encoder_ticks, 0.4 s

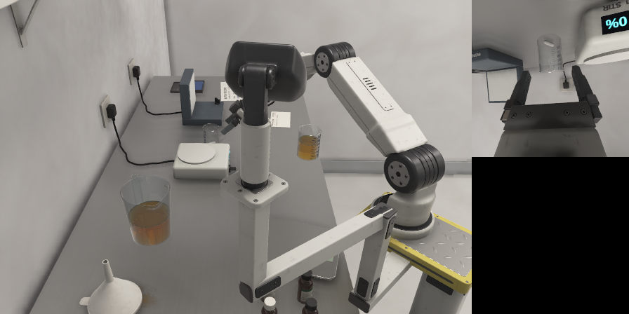R joints 15 57 71 63 39 -99, 766 -65 85, 56 43 -71, -60 80 0, 68. Camera -165 766 754, 62 -58 -54, -69 -73 -1
2216,2696,2859,2763,2488,923,68

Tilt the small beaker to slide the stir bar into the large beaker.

2175,2815,2699,2721,2478,1007,68
